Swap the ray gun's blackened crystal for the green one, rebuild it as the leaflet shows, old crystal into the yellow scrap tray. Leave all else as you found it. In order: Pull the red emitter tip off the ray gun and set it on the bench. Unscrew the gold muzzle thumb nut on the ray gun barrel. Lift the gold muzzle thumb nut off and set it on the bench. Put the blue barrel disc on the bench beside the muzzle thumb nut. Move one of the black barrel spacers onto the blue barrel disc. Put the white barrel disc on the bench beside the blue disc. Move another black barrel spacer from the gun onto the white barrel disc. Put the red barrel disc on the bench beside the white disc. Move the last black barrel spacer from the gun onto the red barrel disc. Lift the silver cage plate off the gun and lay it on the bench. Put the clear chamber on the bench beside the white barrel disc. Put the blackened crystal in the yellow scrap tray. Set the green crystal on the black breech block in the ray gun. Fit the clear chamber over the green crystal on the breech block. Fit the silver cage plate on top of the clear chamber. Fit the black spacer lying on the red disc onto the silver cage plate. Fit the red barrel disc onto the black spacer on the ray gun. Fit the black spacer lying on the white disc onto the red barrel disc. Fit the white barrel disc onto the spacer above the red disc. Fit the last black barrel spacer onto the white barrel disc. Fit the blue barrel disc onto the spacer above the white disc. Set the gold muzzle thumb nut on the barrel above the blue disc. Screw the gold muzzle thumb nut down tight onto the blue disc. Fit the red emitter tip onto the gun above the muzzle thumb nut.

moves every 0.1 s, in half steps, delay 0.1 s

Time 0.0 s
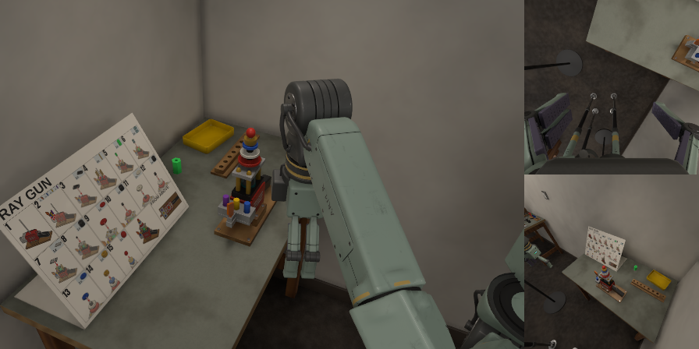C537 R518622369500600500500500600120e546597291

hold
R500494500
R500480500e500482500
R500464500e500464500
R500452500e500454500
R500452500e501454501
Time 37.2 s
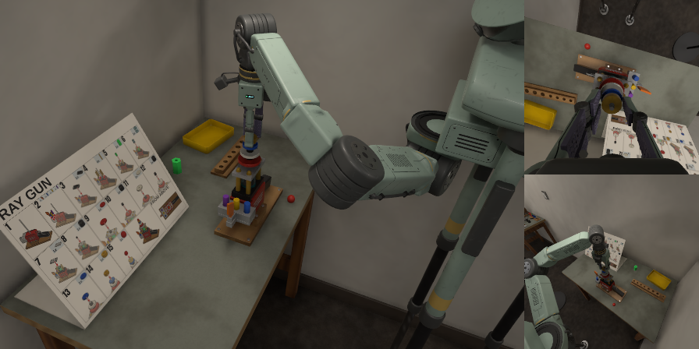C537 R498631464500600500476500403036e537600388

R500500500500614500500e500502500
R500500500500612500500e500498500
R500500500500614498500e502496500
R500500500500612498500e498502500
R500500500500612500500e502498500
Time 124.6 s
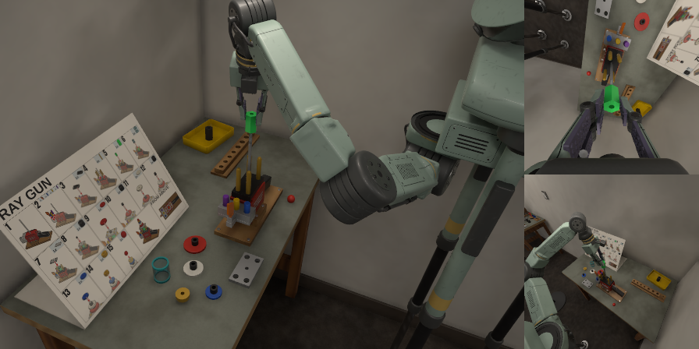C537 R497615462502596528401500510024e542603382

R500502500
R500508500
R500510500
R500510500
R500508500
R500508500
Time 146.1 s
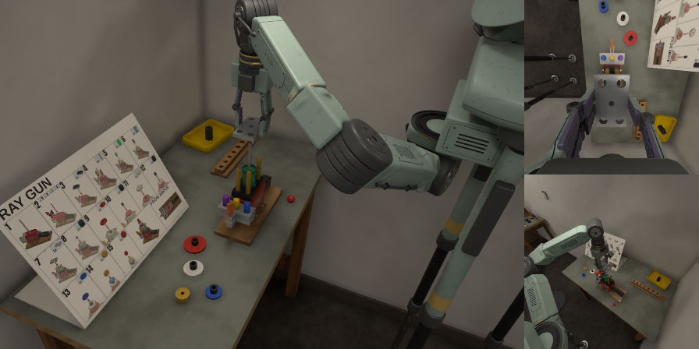C537 R498623464500600500407500538051e540593390

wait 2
R500504500
R500508500
R500510500
R500510500
R500508500
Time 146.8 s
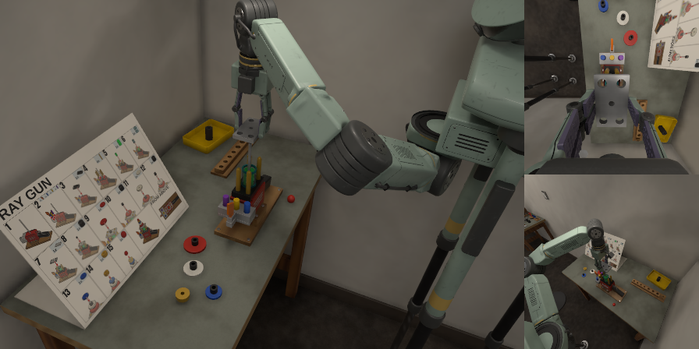C537 R498625464500600500407500538051e539594390

R500508500
R500508500
R500506500
R500504500
hold
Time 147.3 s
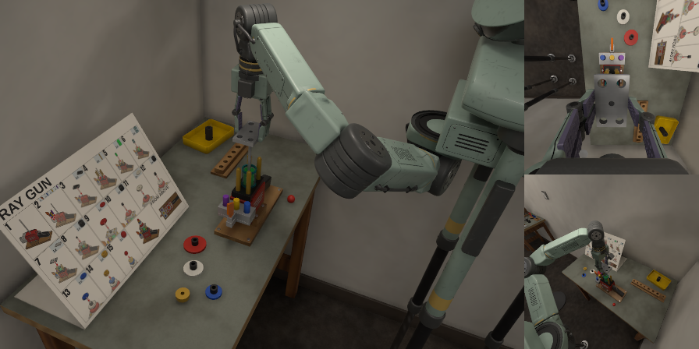C537 R498627464500600500407500538051e539595389

hold
hold
R500514500
R500532500
R500554500
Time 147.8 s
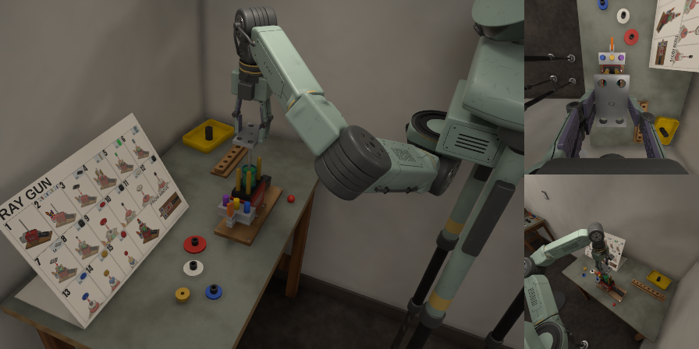C537 R498630464500600500407500538051e539597388

R500570498
R500574500
R500564500
R500546500
R500530500
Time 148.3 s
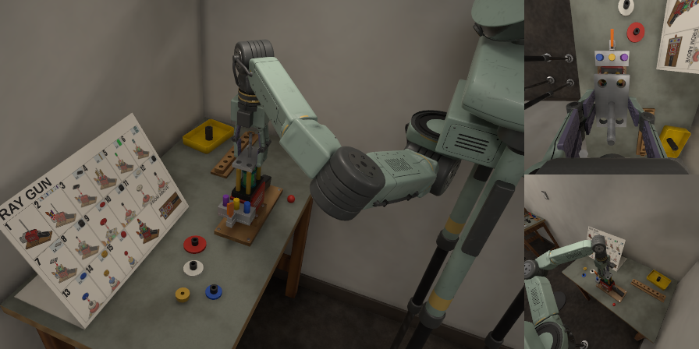C537 R498647464500600500407500538051e538605385

R500522500
R500520500
R500514500
R500508500
hold
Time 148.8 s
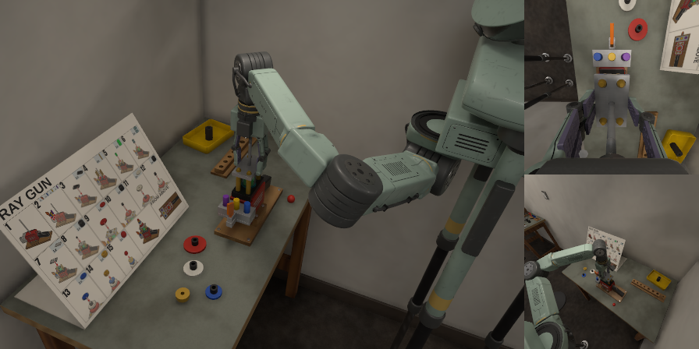C537 R498651464500600500407500538051e537607384

hold
R500502500500500500511
hold
hold
hold
hold
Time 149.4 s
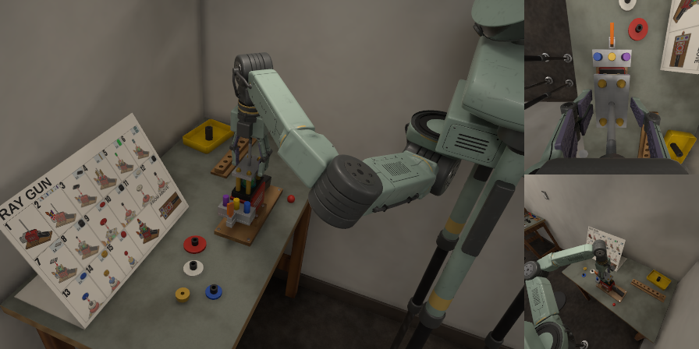C537 R498652464500600500407500538063e537607384

hold
R500482500
R500462500
R500432500
R500410500
R500400500
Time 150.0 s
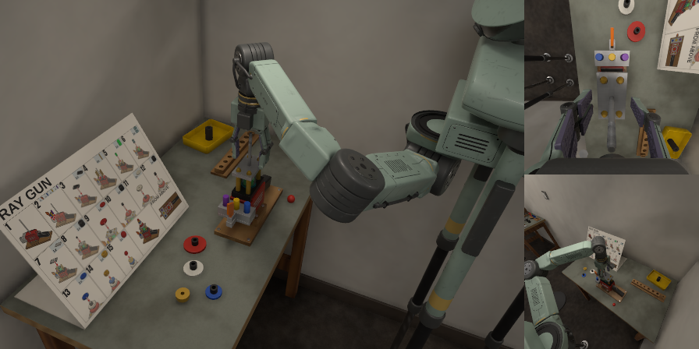C537 R498641464500600500407500537063e538601386

R498404498
R487428487
R472452475500500500493
R448478457
R430498440498500500487
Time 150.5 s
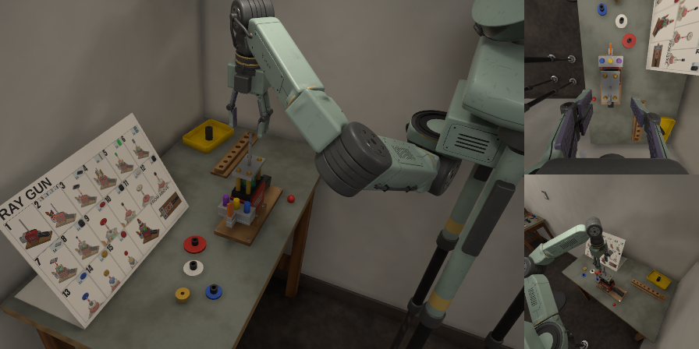C537 R493621460500600501407500538059e539595390

R421516433
R426532435500500500490e495520492
R434554442
R439576447498500502488
R446586455498500502500e499530484
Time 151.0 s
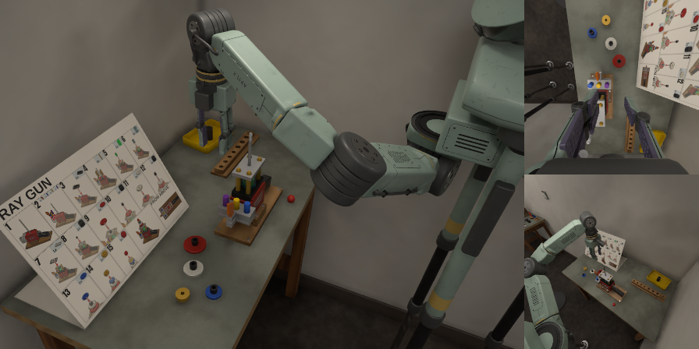C537 R474630443501600500407501538040e537602387

R452590458500500502494e503520486
R469596471e502532482
R482606484e500546480
R493610495
R500610498
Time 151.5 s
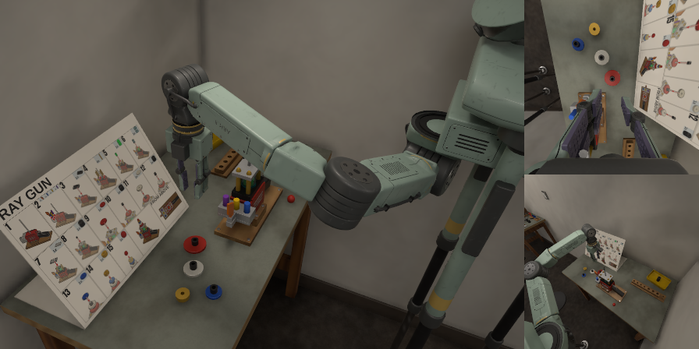C537 R466652436500600500407500538032e537609384

R502610500
R500604500
R500588502
R500570502
R500540500
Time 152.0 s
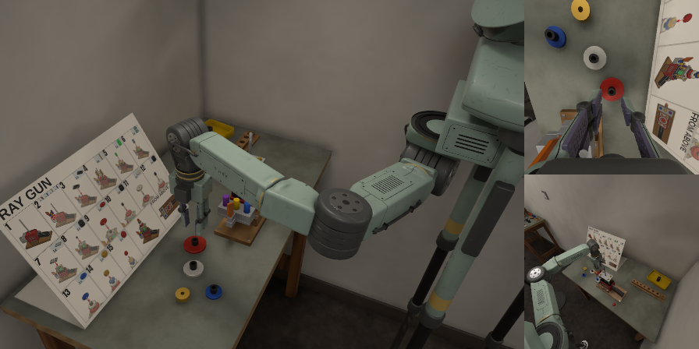C537 R465682436500600500407500538032e537624380

R500516500
hold
hold
hold
R500508500
R500520498500498500496
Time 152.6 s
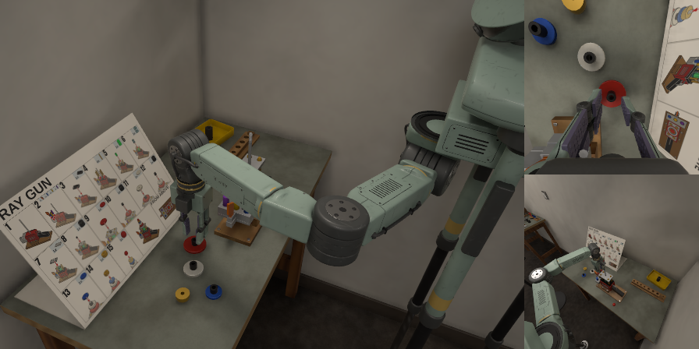C537 R465686436500600500407500538032e537625380

R500526498
R500526500500500500492
R500520500
R500512500
hold
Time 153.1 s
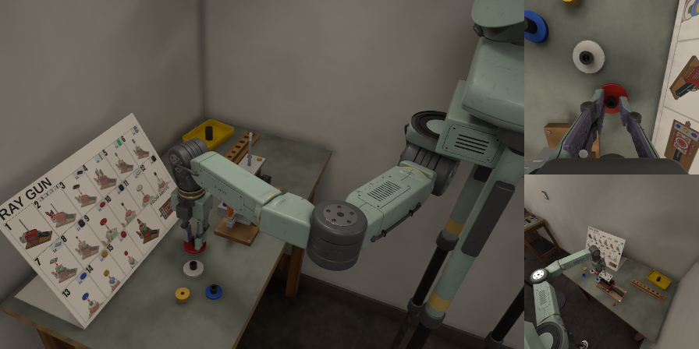C537 R465692436500600500407500537023e537628380

hold
R500500500500500500489
hold
hold
hold
